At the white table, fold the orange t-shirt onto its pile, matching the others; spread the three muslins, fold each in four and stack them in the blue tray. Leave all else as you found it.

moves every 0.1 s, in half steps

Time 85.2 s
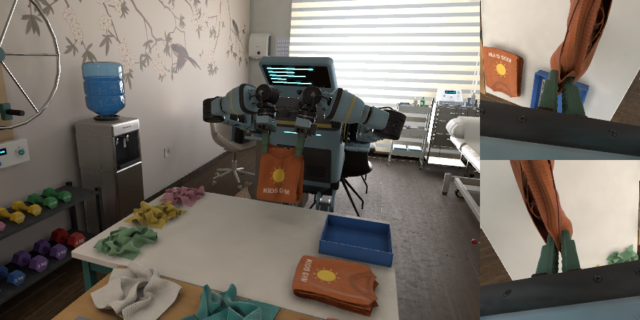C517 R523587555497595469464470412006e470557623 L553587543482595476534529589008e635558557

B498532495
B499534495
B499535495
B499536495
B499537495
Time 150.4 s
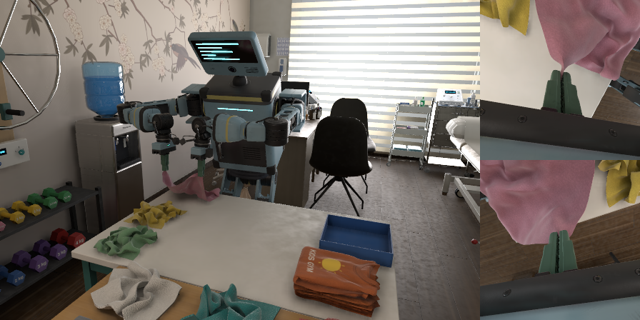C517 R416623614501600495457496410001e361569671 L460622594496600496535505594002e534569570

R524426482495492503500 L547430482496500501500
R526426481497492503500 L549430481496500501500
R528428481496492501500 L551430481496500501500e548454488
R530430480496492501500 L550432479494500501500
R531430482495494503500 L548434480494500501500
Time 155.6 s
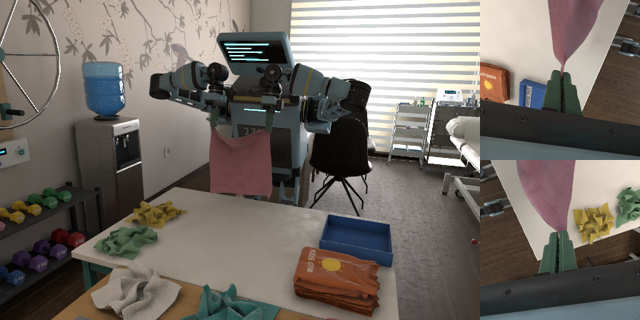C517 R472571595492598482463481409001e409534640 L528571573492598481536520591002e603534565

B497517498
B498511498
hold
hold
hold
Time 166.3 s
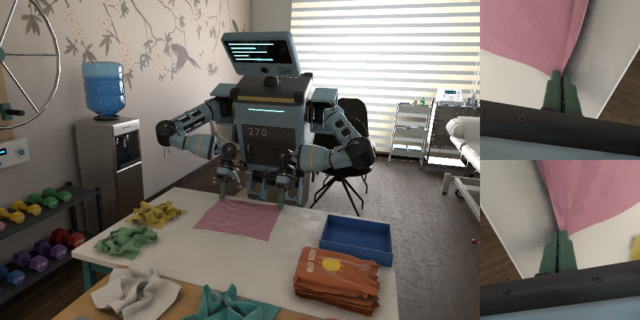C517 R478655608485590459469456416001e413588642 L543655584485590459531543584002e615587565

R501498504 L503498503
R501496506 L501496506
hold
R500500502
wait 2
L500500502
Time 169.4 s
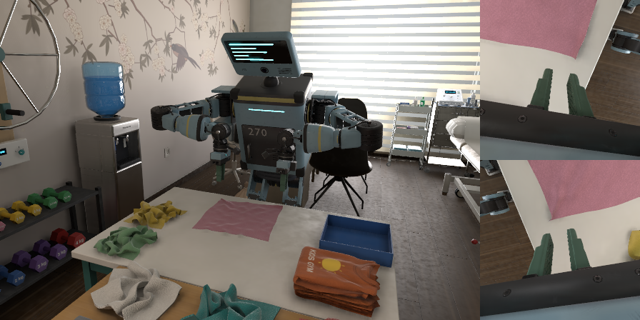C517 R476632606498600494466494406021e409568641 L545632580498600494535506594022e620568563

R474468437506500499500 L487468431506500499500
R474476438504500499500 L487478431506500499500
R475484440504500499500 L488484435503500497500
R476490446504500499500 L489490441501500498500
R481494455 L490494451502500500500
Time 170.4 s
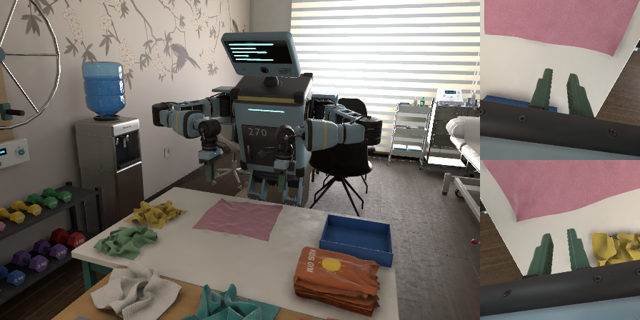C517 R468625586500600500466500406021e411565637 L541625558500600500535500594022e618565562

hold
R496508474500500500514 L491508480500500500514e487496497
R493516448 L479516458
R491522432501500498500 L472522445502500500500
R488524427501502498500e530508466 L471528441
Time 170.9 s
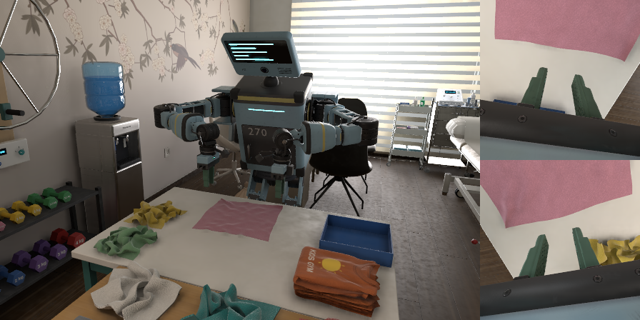C517 R466628576500600500466500406035e415566632 L538628551500600501535499594036e614565561

R487528425e534508463 L468530438
R487534423500500498500e540514461 L468534438500500502500
R487540425 L470540439
R488540427500500498500 L472540439500500502500
R487546439 L476546446502500500500
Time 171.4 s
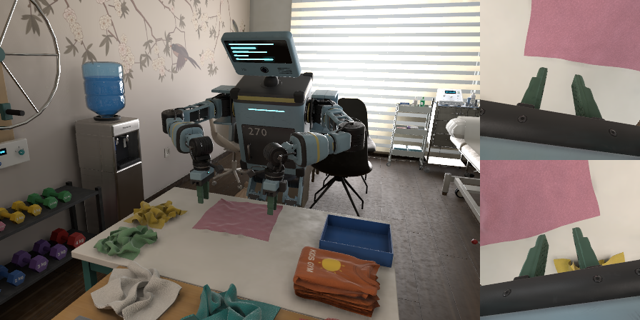C517 R463638556502600501465502406035e426571622 L529638534499600502535498594036e601571560

R487548448500502498500 L480546453
R487552456 L482550461
R489554464 L485554465
R492550475 L489550474
R494542485 L494542485
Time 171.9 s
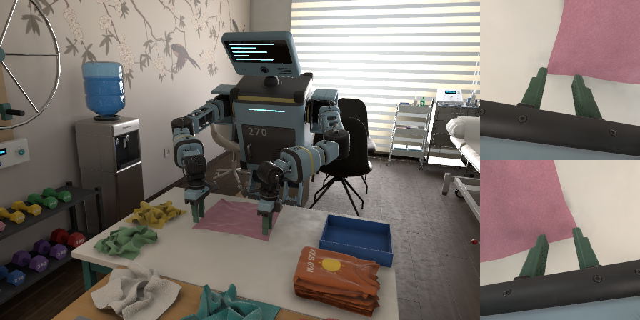C517 R459652545503600502465503406035e438579616 L525652523500600503535497594036e589578561

R496532493 L498532492
R500524498 L500524498
R500516498 L500516500
R501512498 L500512500e498500499
hold
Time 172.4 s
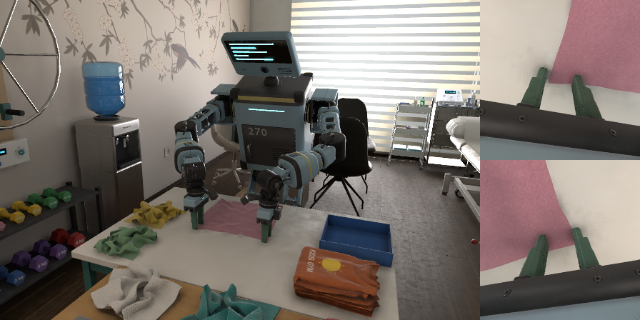C517 R459657544503600501465501406035e441582615 L525657522499600502535498594036e587581562

R500510502
hold
hold
R502510508502500500490 L501508506500500500487
R505508511502500500490 L502508510
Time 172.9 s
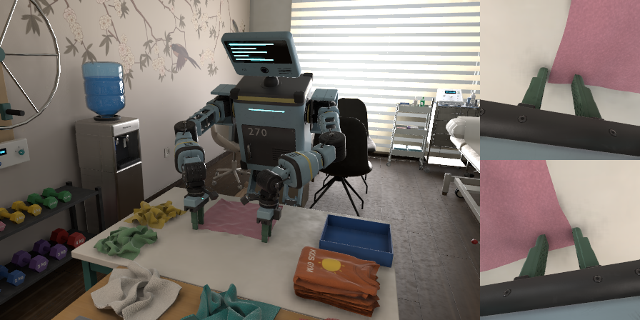C517 R459657544502600500465501406029e440582615 L525657523499600503535498594028e587581562

R502508510502500500490 L504508507
R501508504502500500496
hold
R499508502
hold
hold
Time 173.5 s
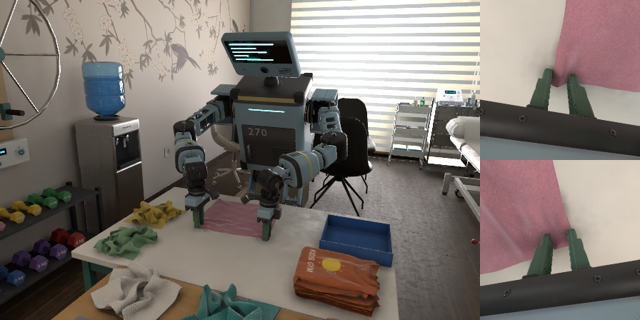C517 R459657545502600501465501406022e439582616 L525657524499600502535498594023e588581562

R501508506502500500490e496496501 L503508505500498500490
R502508510e493496504 L504508509
L504508507500500500494
hold
R501508504 L502508501502500500500
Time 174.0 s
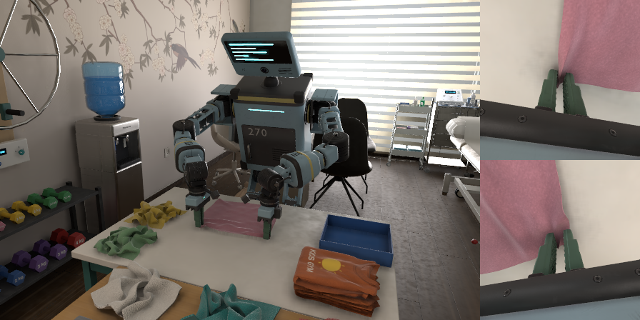C517 R460657546502600501465501406012e438581616 L526657525499600502535498594011e590581561

hold
hold
hold
R501508506502500500494 L503508505500500500495
R502508510502500500494 L504508507500500500495
L503508505
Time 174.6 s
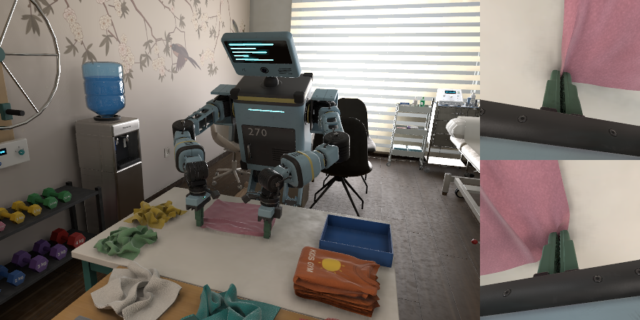C517 R460657547502600501465502406003e437581617 L526657526498600502535498594003e590581561

hold
hold
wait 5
R499496504500500500500 L502496501
R499484504498500500500 L503484503498500500500
R499472502496500501495 L503472503496500501500
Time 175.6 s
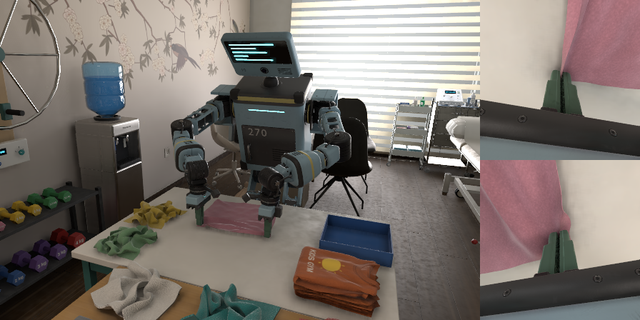C517 R460656547502600500465501406002e436580617 L526656526498600502535499594003e592580561

R501470506496500501500 L501470506496500501500
R502470510494500501500 L502470508496500501500
R502468510495500503500 L502468510494500501500
R506466515495500503500 L504466516494500501500
R507464519494500501500 L507464519494500501500e526474496
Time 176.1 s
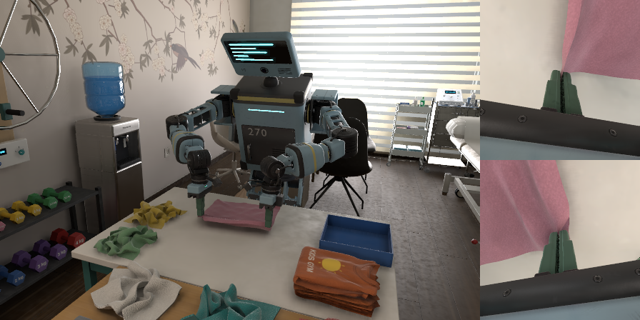C517 R461647550500600495465495406002e429576620 L527647529497600497535504594003e598575560

R506462525494500501500 L506462525494500501500
R510464531495500503500e472472519 L508464531493500504500
R511464536493500504500 L512466538493500504500
R512466540493500504500 L513466544492500502500
R514470548493500504500 L512470548492500502500
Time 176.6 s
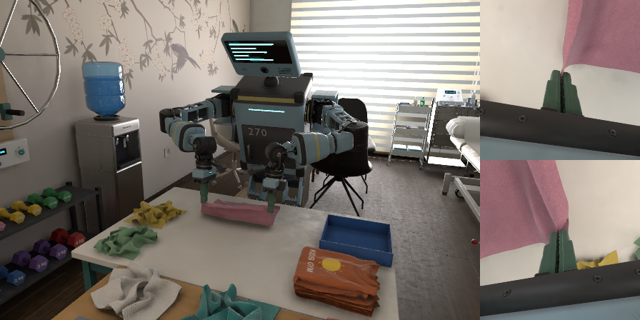C517 R464637559497599488465488407002e421569626 L529637538495599489534512593003e607569560

R515472552493500504500 L513474552492500502500
R518478555492500502500 L515478558492500502500
R521482559492500502500 L516484562492500502500
R520490563493500504500e479490524 L518492564493500504500e521492503
R520498563493500504500 L519498565493500504500
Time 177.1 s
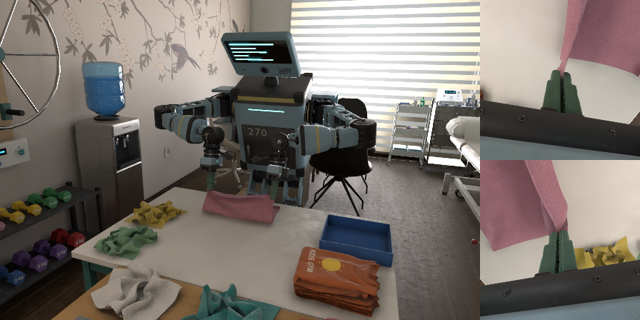C517 R469631575494598480466479408002e414566633 L533631554492598481534521592003e614566561

R520506561493500504500 L518504564492500502500
R519510559491500504500 L516510562492500502500
R519516557491500504500 L515516560490500502500
R518522553493500504500 L514522556490500502500
R516526548493500504500 L513528550492500502500
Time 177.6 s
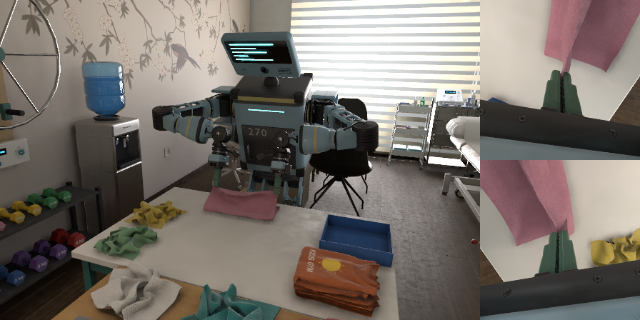C517 R474634591490595472467470411002e411569638 L538634571489595472533530589003e616570562

R515532544493500504500 L511532545494500501500
R514534538492500502500e503522503 L510534539493500504500
R510534532492500502500 L508534533493500504500
R509536527495500503500 L507536529494500501500
R507538521495502503500 L506536523494500501500e486526503
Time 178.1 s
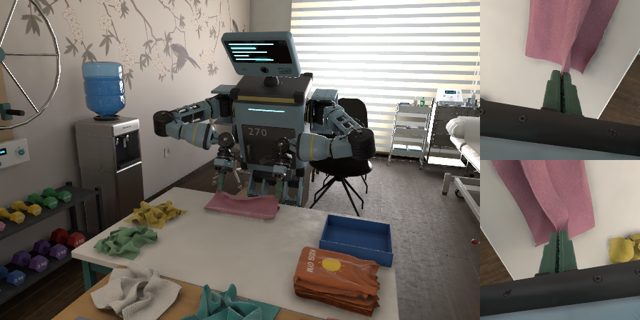C517 R477643601487593466468463413002e412576639 L540643581487593466532536587003e614578563

R506534515494502501500 L504534516494500501500e488522503
R505532511494500501500 L503532512494500501500
R502530508494500501500 L504530507494500501500
R501528506495500503500 L503528505494500501500
R501524504 L501524504
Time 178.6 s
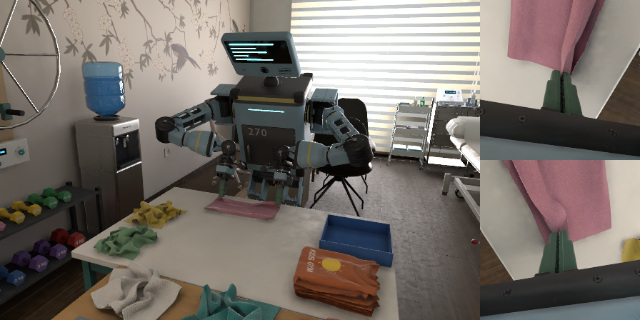C517 R478652604485591461468458415002e413584639 L541652584486591461532542585003e612585564

R500520502496500501500 L500520502496500501500
R500512500 L500512500
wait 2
R500500500
R498500499
R491500496 L495500497
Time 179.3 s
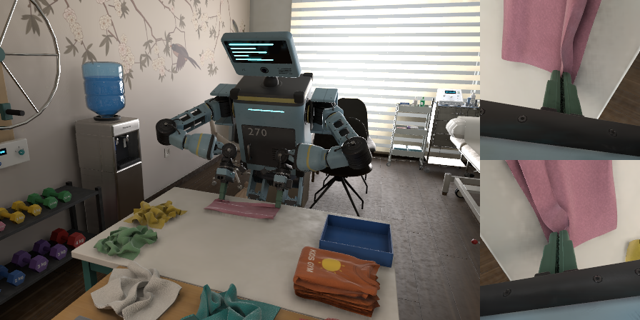C517 R478654604485590459468456416002e414586640 L541654584485590459531543584003e611587564

R483500492 L490500494
R481500488 L488500493
R481500490 L490500492
R488500495
hold
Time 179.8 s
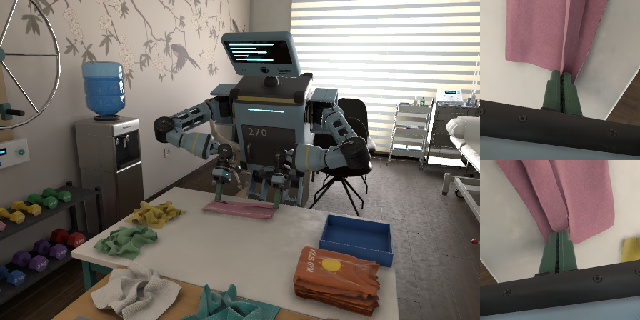C517 R474654602485590459468457416002e411584642 L539654583485590459531544584003e610587564

hold
R501500504500500500520 L503500503500500500520
R502500508 L504498507
R501500506
hold
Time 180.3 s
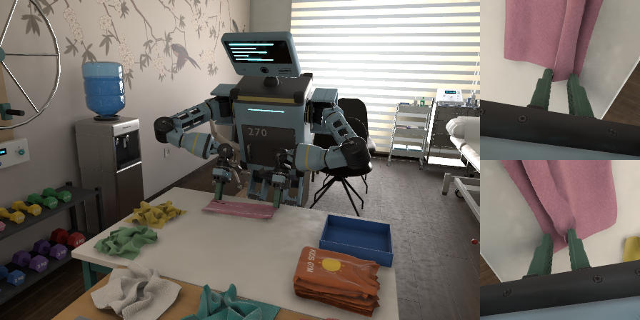C517 R474654603485590459468457416022e411584643 L539654584485590459531544584023e610587564

hold
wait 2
R503500505506500499500 L501502506506500499500
R505500513512500497500e500490494 L503502512512500497500
R506500515513500495500e499488496 L506502515513500495500
R506502515515500494500 L506502515515500494500
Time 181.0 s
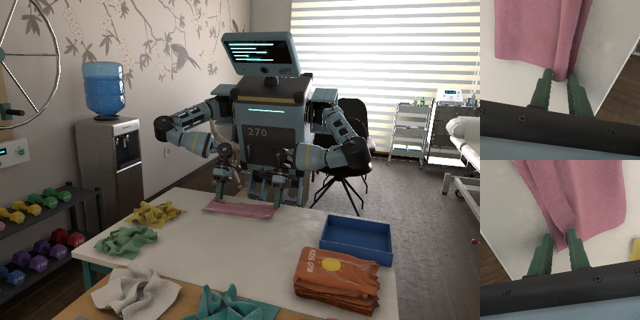C517 R475654605488593467467464413022e411582642 L540655586488593467533536588023e610586564

R506502515517500494500 L506500517517500494500
R506502517517498494500 L506500517517500494500
R506498517517500494500 L506498515517500494500e501486496
R506490515517500494500 L505492513517500494500
R505474513515500494500 L505474513515500494500
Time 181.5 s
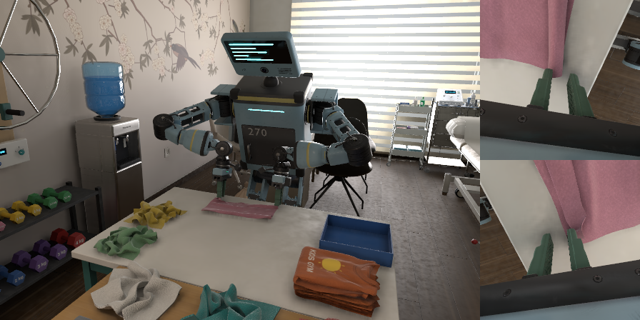C517 R477653610493598482465481408022e410580642 L542653590493598482534519592023e611584563

R503462512511502495500 L505460511511502495500
R500456508507512496500 L501456506507510496500
R499460504507526496500 L498460500507518496500
R499460502507532494500 L494460493505524497500
R497460503505534495500e496480501 L490460486505526495500
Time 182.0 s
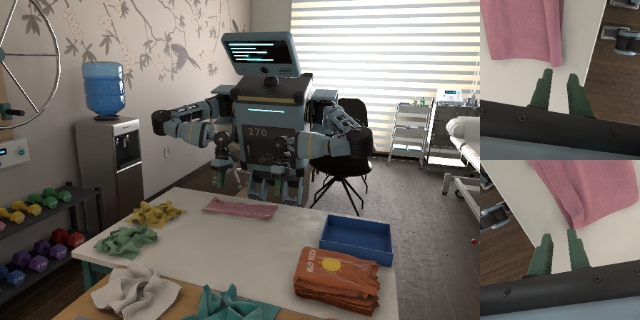C517 R477641611495599490447489416022e409575642 L541642591495599489548512587023e612576562

R497462503505534497500e496478499 L485460481505524495500
R497462503505534497500e496482501 L482462476505524497500
R494464501505534495500e495484505 L481464472505524497500
R494464501503534495500 L480464468503524497500
R495466503503532497500 L477464465503522497500
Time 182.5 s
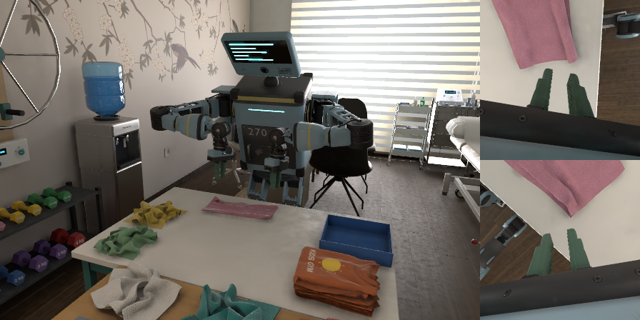C517 R476631612497600495423494437022e407570643 L536631583497600495567506574023e610567560

R495468503505528497500 L474466461503522495500
R492470502505528497500 L473470459503520495500
R492474502503526495500 L473474459503518497500
R494476501503524495500 L475474459504518499500
R494478501503522497500 L476476463503516497500
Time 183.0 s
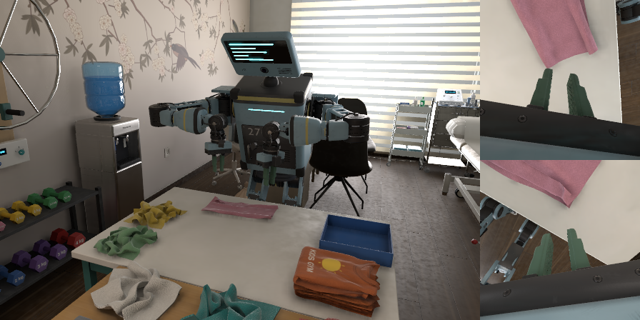C517 R474623612499600499409499458022e406567645 L529623572499600499579501561023e606562559

R496480499502518500500 L479480464501514498500e477482498
R496484501502516500500 L480484468501510498500
R498490500 L489490482502506500500
R498496500 L497496495
hold
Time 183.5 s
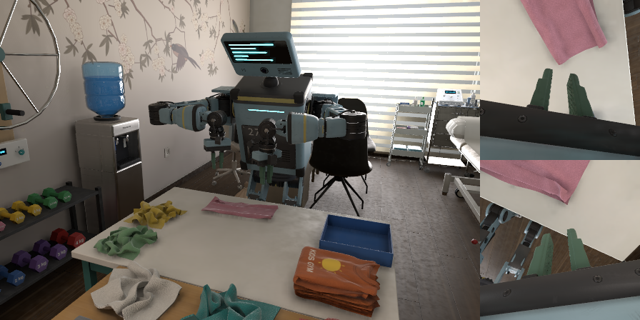C517 R474620612500600500406500466022e405565646 L526620566500600501583499555023e602559559

hold
R499502488500506498540 L500502502498508500540
R500506475500512498540 L501504504498516500540
R502508468502516500540 L500506506500520500540
R501512465502520500540e512500481 L500508508500524500540
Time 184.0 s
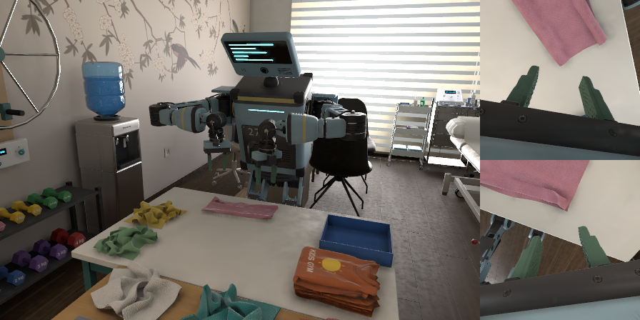C517 R474622607500600501403500476058e406566644 L526621567500600500589500545065e602560559

R503518462500522500533 L499512511500528500500
R504522460498522500500 L497518513500532500500
R505530462500524500500 L498526515500534500500
R507534461500528500500 L498530515500534500500
R510540465500528500500 L496536517500536500500
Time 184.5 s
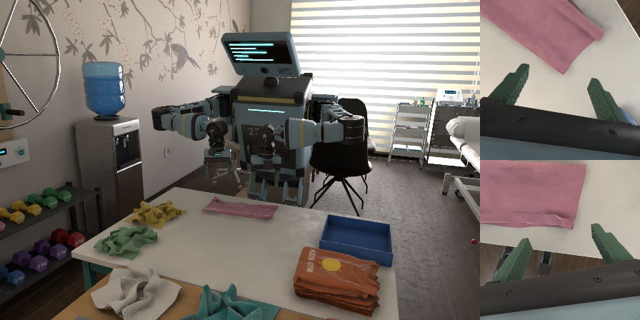C517 R475630597500600501400500499084e411569638 L525628571500600500599500515084e601563559

R513544468500528498500 L494540518500536500500
R514546474500528498500 L494544518500536500500e486516501
R515548478498526500500 L496548517500536500500
R517548485498522500500 L496548517500534500500
R516548490500516500500 L494550518500530500500
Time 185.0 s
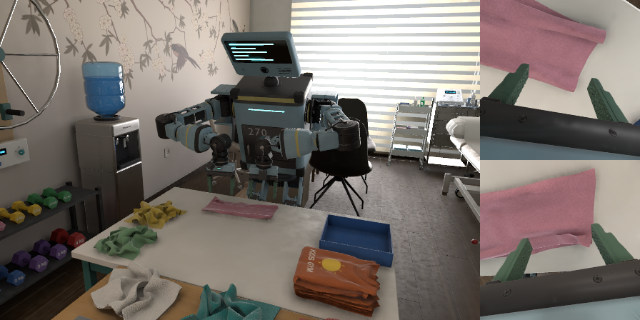C517 R479643591500600500403500523084e416577633 L524641576500600500598500481084e598569559

R516548492500508500500 L494552518498518500500
R515552494e516524490 L496556517498508500500
R513550495e515520492 L496558516500502500500
R512542497 L495556514
R511524510 L501534518
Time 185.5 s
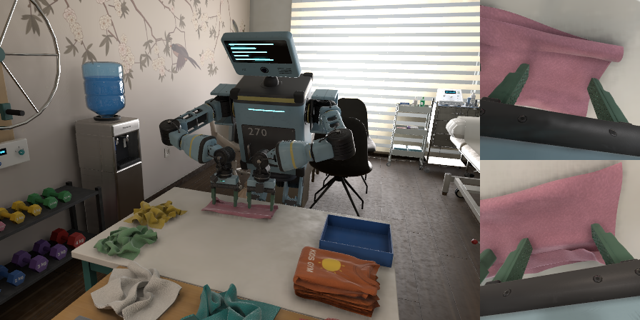C517 R483655590500600500403500525084e421584631 L523656581500600500597500475084e594578561

R508508525500502498500 L507512527
R507498529 L507500529
R507500529500500500500 L507500529
R507502529 L507500529
R507502527 L509500527
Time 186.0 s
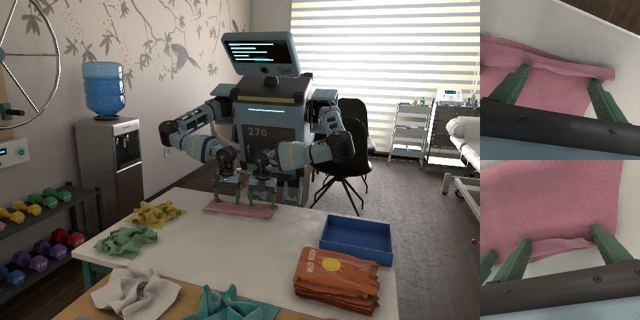C517 R485656597500600500403500525084e419586633 L525656589500600500597500476084e594580561

R504500517 L506500517
hold
R500500500
hold
R500498500
R497488497 L499490496
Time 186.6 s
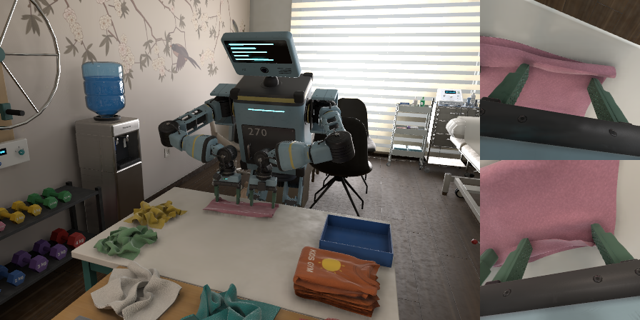C517 R485655599500600500403500525084e419586634 L525656590500600500597500476084e594580561

R496478493 L499478494
R496474493 L498472492
R496476493 L500476492e500478494
R497486497e497486497 L501486496e499484496
hold
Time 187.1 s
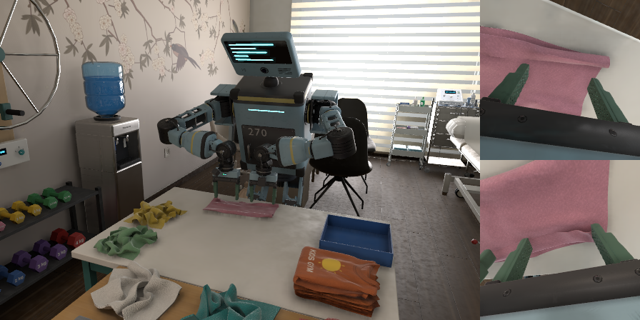C517 R484650597500600500403500525084e418583633 L525650588500600500597500476084e594576560

L498498500
R500500500
hold
R500498498500498500460 L500498500500498500460
R500496498500492500460 L502496500500494500460
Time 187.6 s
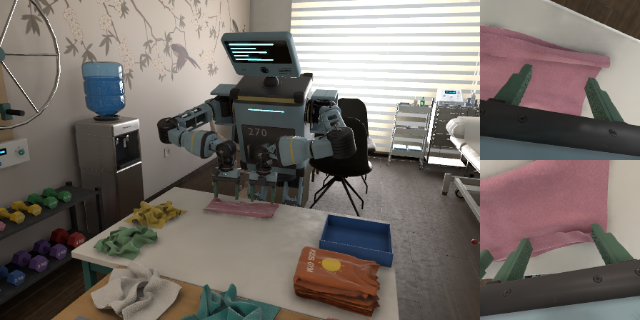C517 R484650597500600500403500524076e418582633 L525650588500600500597500477068e594576560

R498492499500486500460 L503492497500486500460
R496492499500478500460 L505492497500478500460
R494494500500470500461 L508494498501472498469
R494496501500468498500 L510496499501468498500
R494496501500468498500 L508496498500466500500
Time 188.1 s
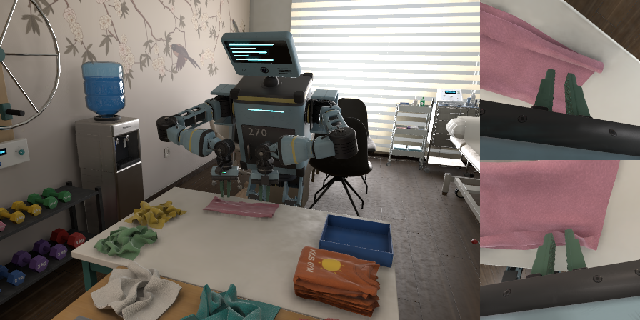C517 R483648597501600500400501499016e417580634 L527648588501600501600499501016e596576560

R492496500500466500500 L510496498500466500500
R492496500502464500500 L512496497501464498500
R490496502502464500500 L512496497501464498500
R490496502500464500500 L512496499500464498500
R490496502500464498500e493484504 L512496499500464500500
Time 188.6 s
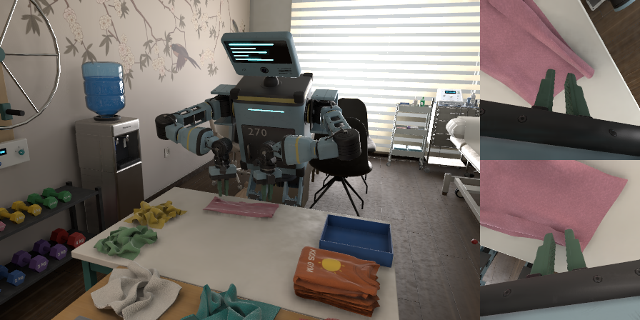C517 R480647597502600502406502466016e415578635 L530647587502600501594498535016e600578561

R490496502500464498500 L512496499502464500500
R488496503500464500500 L514498499501464498500
R489498505502464500500 L512498499501464498500e513498501
R488498503502464500500 L512498499500462500500
R490498502500464500500 L512496499500462500500
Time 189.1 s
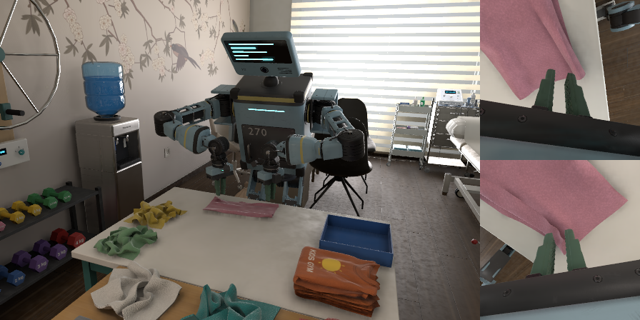C517 R477646598502600503423504436016e413575636 L533646587502600503576496565016e604578561

R493498504500464498500 L513498501501464498500
R492498502500464498500 L511498501501466498500
R490498502500464500500 L509500502501466498500
R492498502500464500500 L508500500502466500500
R494500501500466500500 L508500500500466500500
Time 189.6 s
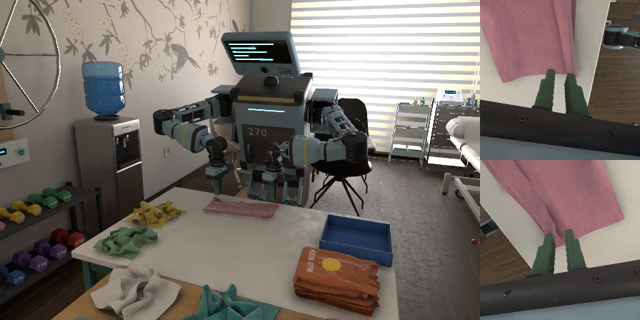C517 R475646599502600504450505414016e412574637 L536646587503600505550495586016e607580562

R497500503502468500500 L507500502500466498500
R497500503502468500500 L505500503501468498500
R498500500500470498500e499490496 L502500501502472500500
R498502500500478498500 L502500501500478500500e504498499
R500504500500486500500 L503504503500486500500
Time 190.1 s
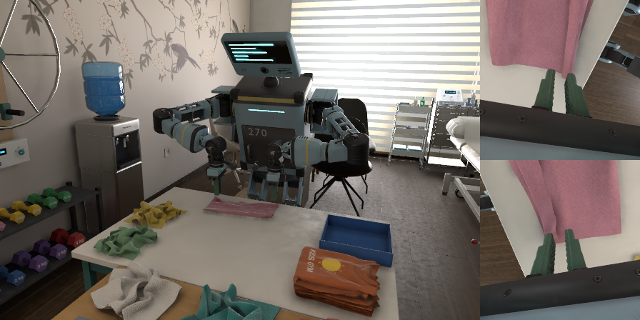C517 R474646599502600506473506404016e412572637 L537646588502600506526494596016e609582562

R500512502 L500510502500494500500
R501520504 L501520504
R500520502 L500522502
R502518501 L500520502500500500500
hold
